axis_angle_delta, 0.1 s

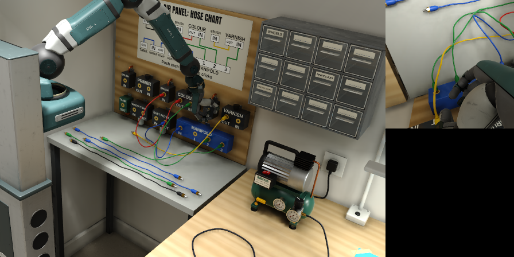R 590 -337 229, 54 -67 -51, -11 54 -83, 11, tips 17 28 106, 17 65 108, 7 43 74. Camera -746 -1068 897, 77 47 -43, 56 -82 10

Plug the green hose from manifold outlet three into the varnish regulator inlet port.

position: -2.3 3.2 -0.4; rotation: 0.42 -0.31 -0.86 11.7; gripper: 1.1; thumb: 0.0 0.0 0.0; index: -0.1 0.0 0.0; middle: 0.0 0.0 0.0
